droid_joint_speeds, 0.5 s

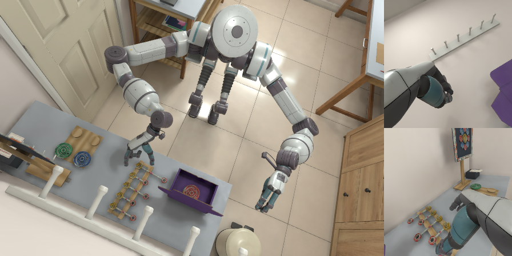R joints 138 49 -89 107 45 -89 138, 913 -250 116, 61 24 -76, 36 -93 -1, 71, tips 22 -4 153, 21 120 154, 9 54 92. L joints 103 54 -36 100 37 -31 34, 962 319 291, 84 -22 -49, -47 13 -87, 0, tips 20 -50 153, 30 -65 155, 6 -64 154. Torso joints 194. Base. Camera 1173 -42 1285, -41 -1 -91, -29 95 12

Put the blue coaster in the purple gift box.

[-0.04, 0.44, 0.01, -0.04, 0.02, 0.52, -0.35, 0.41, 0.000, 0.000, 0.000, 0.000, 0.000, 0.000, 0.000, 0.000, 0.000, 0.00, 0.00, 0.00, 0.00, 0.00, 0.00, 0.00, 1.00, 0.000, 0.000, 0.000, 0.000, 0.000, 0.000, 0.000, 0.000, 0.000, -0.001, 0.000, 0.000, 0.000]
